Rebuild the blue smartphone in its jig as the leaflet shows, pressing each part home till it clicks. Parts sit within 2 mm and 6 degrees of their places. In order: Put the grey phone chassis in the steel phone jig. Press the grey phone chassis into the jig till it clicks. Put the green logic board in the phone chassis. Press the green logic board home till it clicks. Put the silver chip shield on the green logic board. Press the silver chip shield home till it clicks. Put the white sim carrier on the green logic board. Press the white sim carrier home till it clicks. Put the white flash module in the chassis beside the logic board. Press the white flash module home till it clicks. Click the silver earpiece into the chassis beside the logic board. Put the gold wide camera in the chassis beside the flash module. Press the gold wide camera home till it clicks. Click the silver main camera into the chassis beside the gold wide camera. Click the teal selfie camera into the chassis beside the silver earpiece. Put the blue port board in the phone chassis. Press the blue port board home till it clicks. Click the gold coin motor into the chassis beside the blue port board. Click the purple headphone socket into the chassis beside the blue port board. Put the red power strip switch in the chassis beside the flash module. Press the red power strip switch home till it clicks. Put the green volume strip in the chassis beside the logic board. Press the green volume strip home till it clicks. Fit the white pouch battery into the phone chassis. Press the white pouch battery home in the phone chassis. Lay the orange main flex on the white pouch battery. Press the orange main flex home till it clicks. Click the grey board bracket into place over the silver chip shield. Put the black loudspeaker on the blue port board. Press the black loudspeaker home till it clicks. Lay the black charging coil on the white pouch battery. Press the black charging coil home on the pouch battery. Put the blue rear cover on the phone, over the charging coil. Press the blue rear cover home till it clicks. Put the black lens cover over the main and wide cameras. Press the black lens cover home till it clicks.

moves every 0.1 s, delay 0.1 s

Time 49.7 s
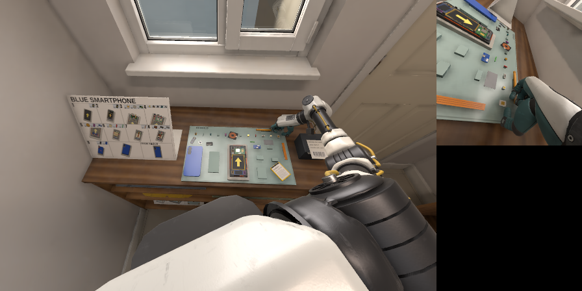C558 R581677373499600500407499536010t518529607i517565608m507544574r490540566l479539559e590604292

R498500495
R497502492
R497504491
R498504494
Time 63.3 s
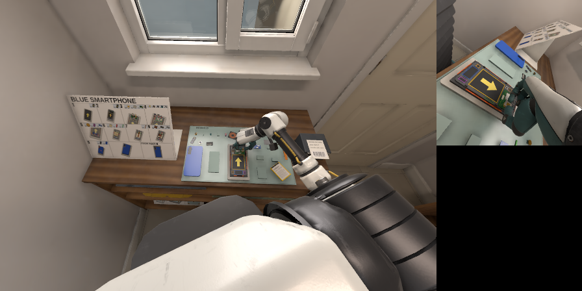C558 R530672346499600500400499499002t517534607i519557608m507544565r490542557l479541552e581622275

hold
R500499499
hold
hold
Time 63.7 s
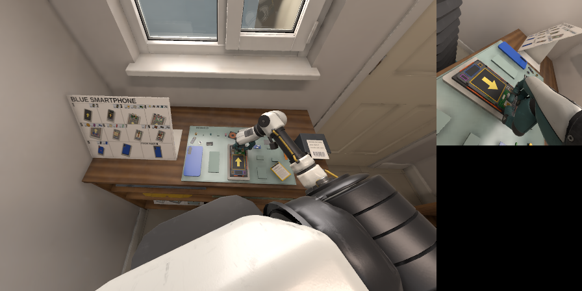C558 R530673346499600499400499497002t517534607i519557608m507544565r490542557l479541552e580622275

hold
R499500500501500499500
R499501500
R499501499
R500501499
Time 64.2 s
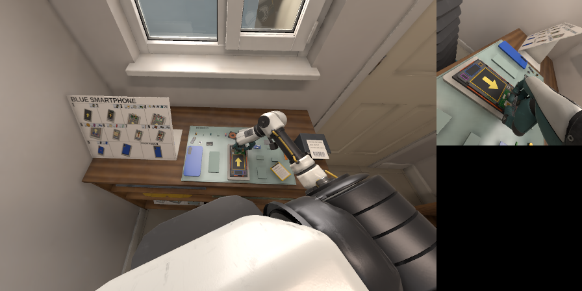C558 R530673346500600500400500497002t517534607i519557608m507544565r490542557l479541552e580623275

hold
R499500500
hold
hold
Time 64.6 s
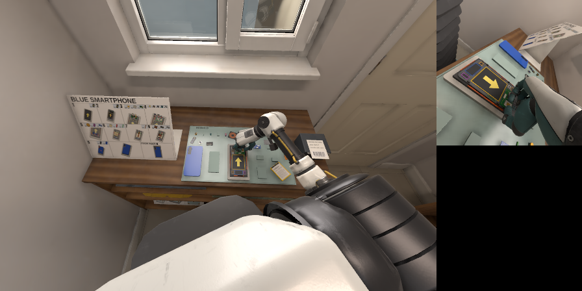C558 R530674346500600500400500497002t517533607i519557608m507544565r490542557l479541552e579623275

hold
Rt500502499i500498499
Rt500500499i500499500
Rt500498500i500502500
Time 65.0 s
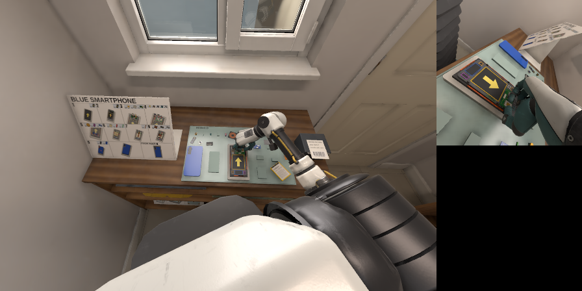C558 R530674346500600500400500497002t517533607i518557608m507544565r490542557l479541552e579623275

Rt500496501i500504500
Rt500497500
Rt500499500
hold
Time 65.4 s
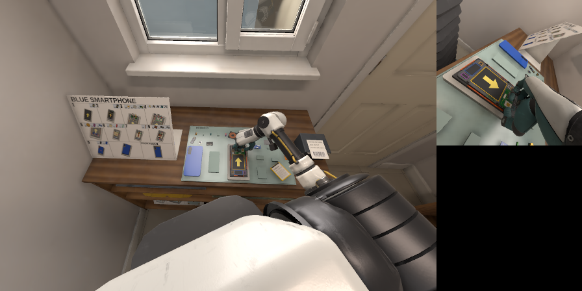C558 R530674346500600500400500497007t517530607i518561608m507544565r490542557l479541552e579623275

Rt500501500i499501500
R500499499
R501499499i500501500
R501498499
R501496499
R502495500i500501500
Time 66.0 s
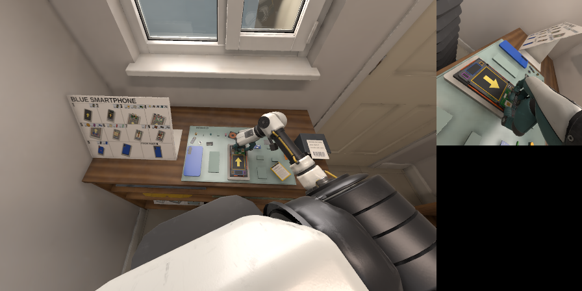C558 R531674346500600500400500497007t517531607i518562608m507544565r490542557l479541552e580623275

R506495500m500499505r500500503l500499502
R508496500m500500506r500500504l501497503
R508497499500500499500m500500506r500499503l500499505
R505498500m500500505r500499502l500499504
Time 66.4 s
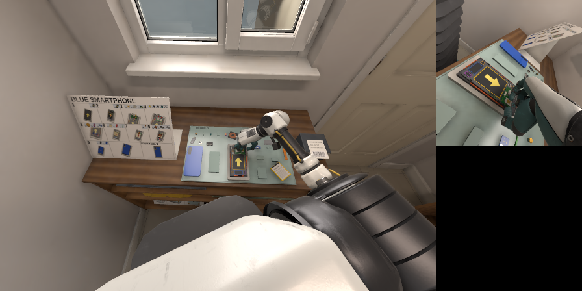C558 R533673346500600500400500497007t517531607i518563608m507544570r490542561l479539555e583620275

Rr499500502
R500499500t500501500r500500502l500500502
Rr500500502
Rm500500501r500500502l500500502
hold
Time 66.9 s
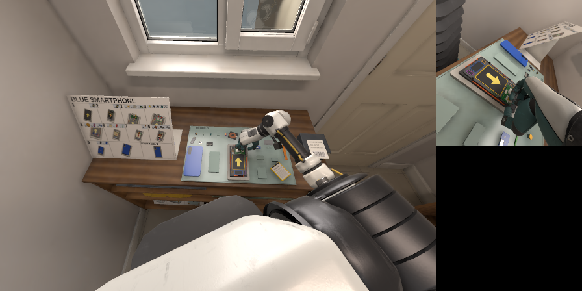C558 R534673346500600500400500497006t517532607i518563608m507543574r490542564l478539559e584620275

R499501499r500499501
R499503499r500499501l501500500
R499504499
R500503499r500499501
R500502499
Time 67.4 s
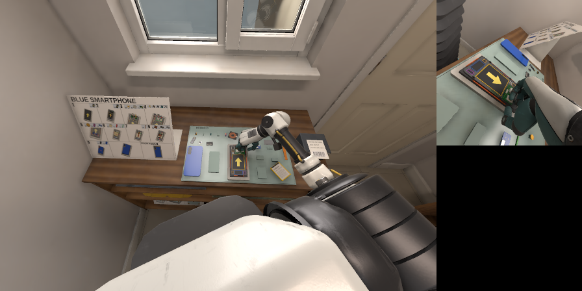C558 R534674346500600500400500497006t517532607i518562608m507543574r490541565l479539560e583621275

R500502499500500500500
R500502500
Ri499500501
hold
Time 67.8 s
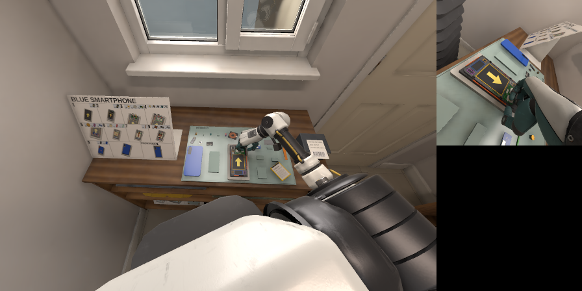C558 R534674346500600500400500497006t517532607i518562607m507543574r490540566l479539560e583621275

hold
R503496502t501501499i500500501
R508491505500501500500t501505498i501497500m500500498r500500498l500500498
R519490514500502501500t501508496i501493497m500500497r500500497l500500497
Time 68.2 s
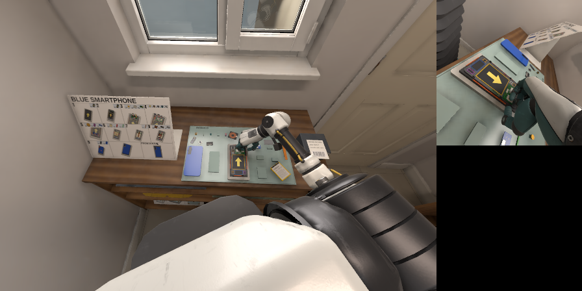C558 R535673347500600500400500497004t518533606i518561608m507543574r490540565l479539559e584619276

R530493522500503501500t500499500i500499500m500500501r500500501l500500501
R539496529500503502500i499502501m500500502r500500502l500500502
R542498531501504502500l500500502
R544498532501504502500
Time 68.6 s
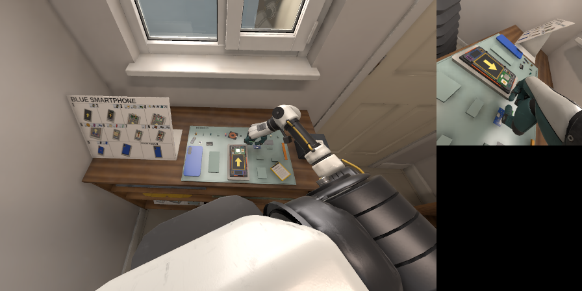C558 R548672356497600500400497502004t518533606i518561607m507543574r490540566l479539560e589612282

R544499531500504502500
R542499531500504502500
R538502528500504501500
R530506522501503501500
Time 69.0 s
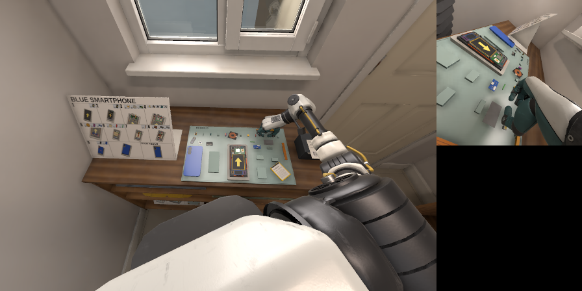C558 R564672368494600500400494507005t518533606i518561607m507543574r490540566l478539560e587608292

R521509515500502500500
R511508507
R504504502
hold
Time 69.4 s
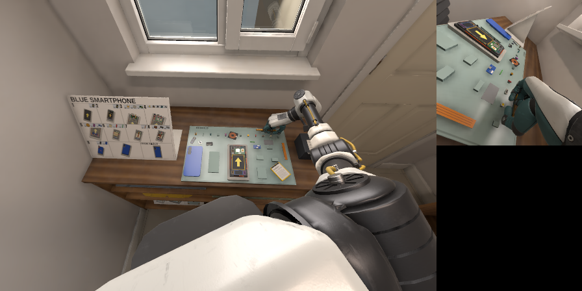C558 R570676372494600500401494509005t518533606i518561607m507543574r490540566l478539560e581607299

hold
hold
hold
hold
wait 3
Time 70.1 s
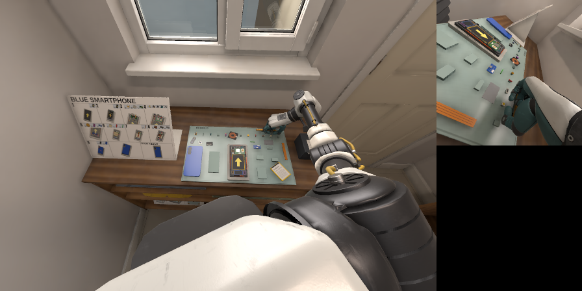C558 R570676372494600500401494509005t518533606i518561607m507543574r490540566l478539560e581607299

R500499495
R500502492
R500504491
R499504494
R499502497
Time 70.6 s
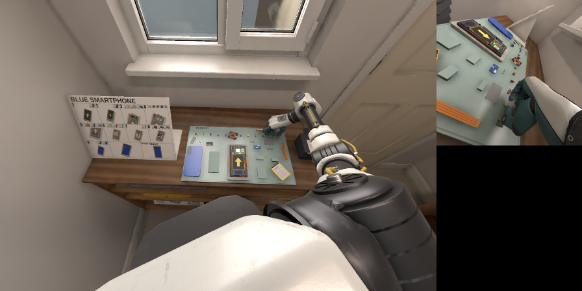C558 R570678370494600500401494509005t518533606i518561607m507543574r490540566l478539560e583608297

R499501499500500501500
R499499499
hold
hold
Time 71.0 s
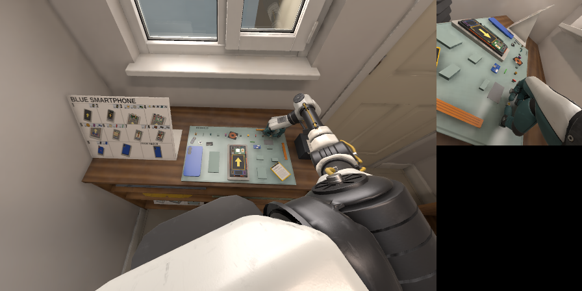C558 R570679370493600500401493509005t518533606i518561607m507543574r490540566l478539560e582608297

hold
Rt500504500i501495500
R499499499
hold
Rt499502500i500495500
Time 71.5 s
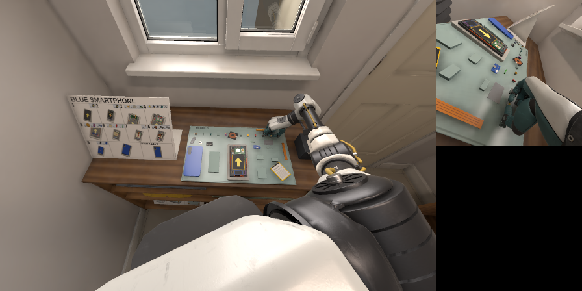C558 R570679370493600500401493509000t518536606i519557608m507543574r490540566l478539560e582608297

Rt500502500
Rt500497500i500500499
Rt500500499i500498498m500500498r500500498l501500498
Rm500500497r500500497l501500497
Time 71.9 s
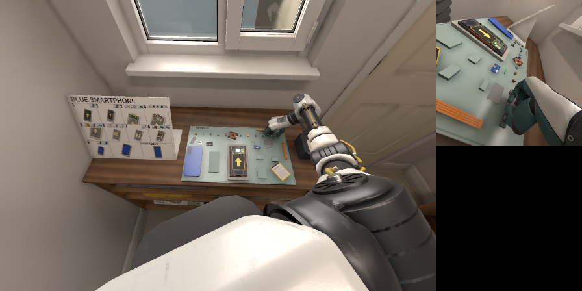C558 R570679370493600500401493509000t518535606i519555608m507543574r490540566l478539560e582608297

Rt500502499m500500497
R499497498m500500497r500500497l500500497
R499496498t500502499i500498499m500500497
R500495498m500500497r500501498l500501498
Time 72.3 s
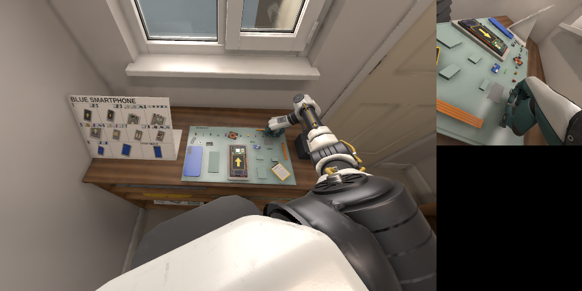C558 R570679370493600500401493509000t518535606i519554607m507544571r490540562l479539556e582608297

R500493499m500500497
R500490499r500501499l500501499
R499490499
hold
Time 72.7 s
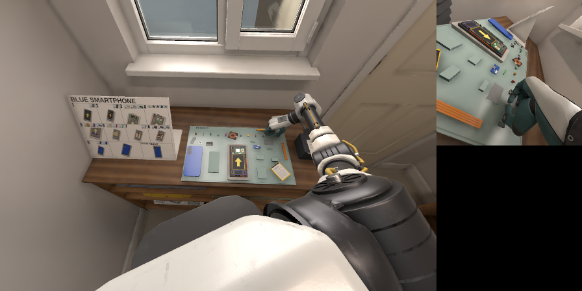C558 R570676370493600500401493509000t518535606i519554607m507544567r490541561l479540555e584607296

hold
hold
R495491497
R489484494
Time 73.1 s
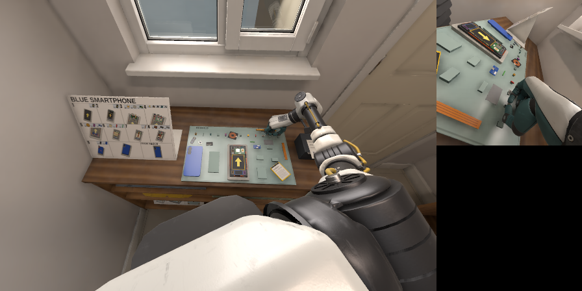C558 R570675370493600500401493509000t518535606i519554607m507544567r490541560l478540555e585607296

R477481487
R465484480500501500500
R454490474
R450495471500501500500
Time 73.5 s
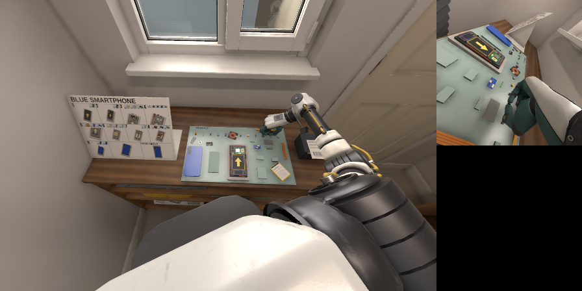C558 R559670364494600501401494509000t518535606i519554607m507544567r490541560l478540555e591607287

R448498471
R447499472500501500500
R447499472
R447499472
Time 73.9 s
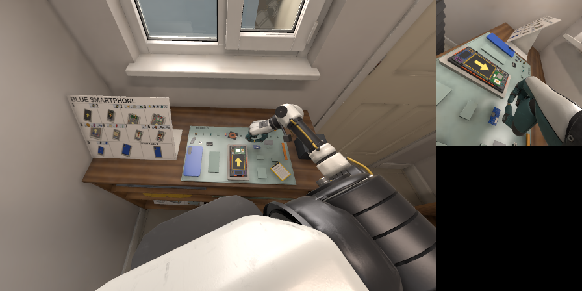C558 R539670353494600501401494511000t518535606i519554607m507544567r490541560l478540555e589614278

R450500473500501500500
R452501475
R461504479
R471506485
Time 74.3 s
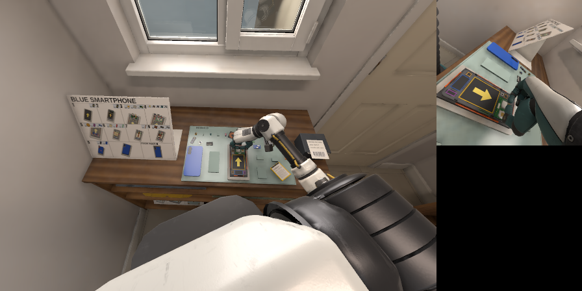C558 R522671344494600501401494511000t518535606i519554607m507544567r490541560l478540555e578625270

R484506491
R493504496
hold
hold
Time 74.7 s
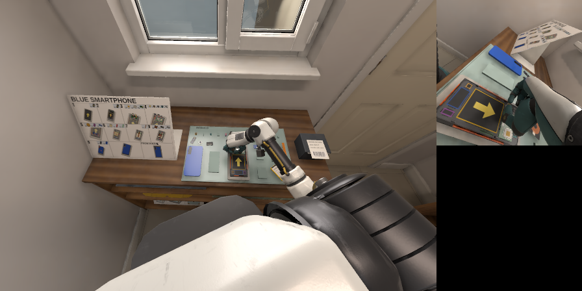C558 R518673342494600501401494511000t518535606i519554607m507544567r490541560l478540555e573628268

R499499500
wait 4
R499499500
hold
hold
R499499500
hold
hold
R500500500
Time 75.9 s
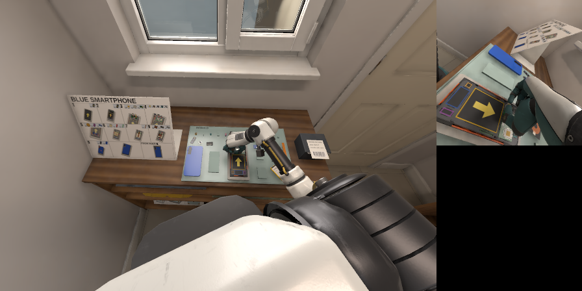C558 R518673342494600501401494511000t518535606i519554607m507544567r490541560l478540555e573628268

hold
R500501500
R500501500
hold
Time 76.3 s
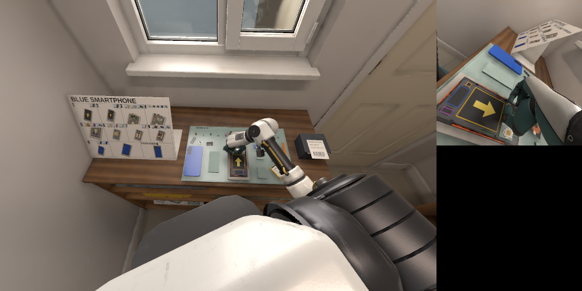C558 R518674342494600501401494511000t518535606i519554607m507544567r490541560l478540555e573628268

R499500500
hold
hold
hold
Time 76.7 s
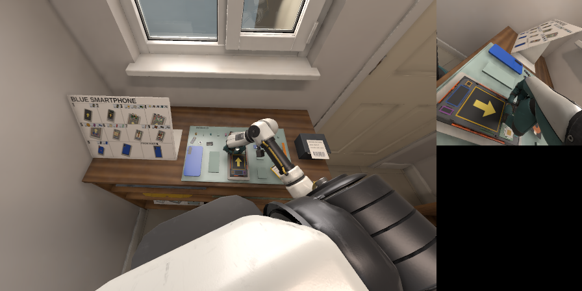C558 R518674343494600501401494511000t518535606i519554607m507544567r490541560l478540555e573629268

Rt500501500i500499500
Rt500499500i500499500
Rt500498500i500502500
Rt500497500i500503500
Rt500499500
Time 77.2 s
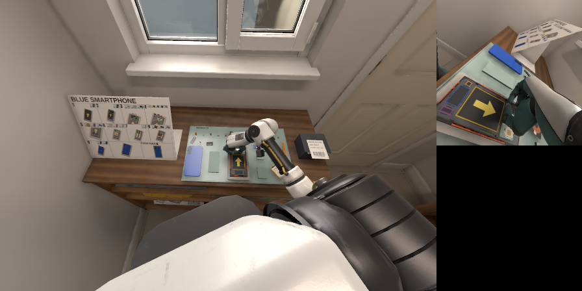C558 R518674343494600501401494511000t518534606i519555607m507544567r490541560l478540555e573629268

Rt500501500i499504500m500500503r500500502l500500502
R500498499m500500505r500499504l500499503
R501498499m499500505r500499504
R501497499m499499503l501499503
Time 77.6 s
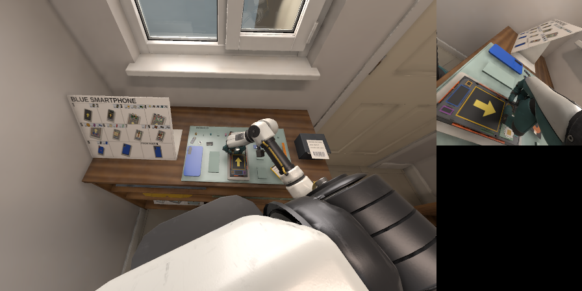C558 R518674342494600501401494511002t518534606i518559607m507543571r490540563l478539557e573628268

R500496499t500500501m500500502r500500502
R497495501m500500502
R493495505l500500501
R490496507
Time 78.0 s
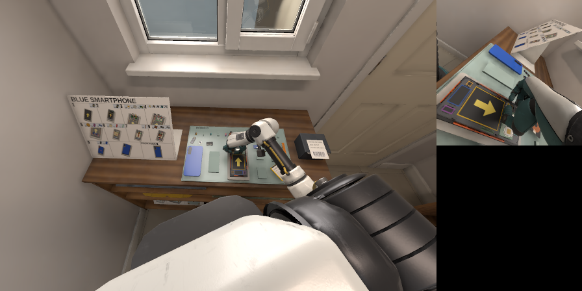C558 R518673343494600501401494511002t518534607i518560607m506543574r491540566l479539559e572628269

R491497506
R494499503500501499500
hold
hold
